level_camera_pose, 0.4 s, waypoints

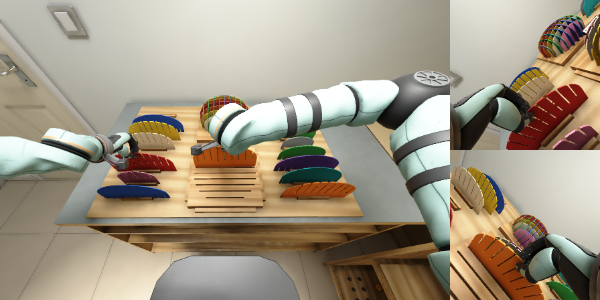R -1 378 311, 1 100 3, -9 -3 100, 0, tips 15 36 102, 20 45 102, 4 45 101. L -280 403 304, 0 99 12, 0 12 -99, 0, tips 14 -36 102, 18 -45 103, 5 -45 102. Base. Head 0 45. Camera 1370, 0 78 62, 100 0 0
R500595328501600503491497600000t500500500i500500500m500500500 L430601326500599512500512401000t500500500i500500500m500500500 B500500500 E500500

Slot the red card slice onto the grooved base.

R500596328501600503491497600000t501513493i498493497m500495497 Lt502487494i499508496m499507497
